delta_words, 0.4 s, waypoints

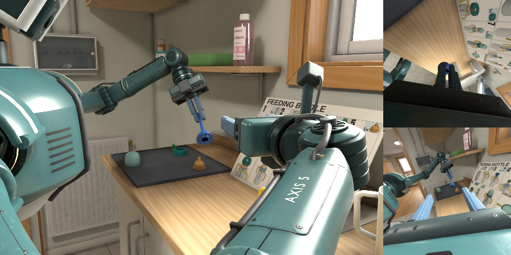R 98 90 503, -23 0 97, 97 -1 23, 72. L 25 145 893, 35 82 -45, 88 -45 -15, 8. Base. Camera 1244, 0 19 98, 100 0 0

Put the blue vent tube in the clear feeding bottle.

R right 0 L right 24 up 30 near 145 tipnear 20 ccw 2 tipright 3 close 8 B500500500
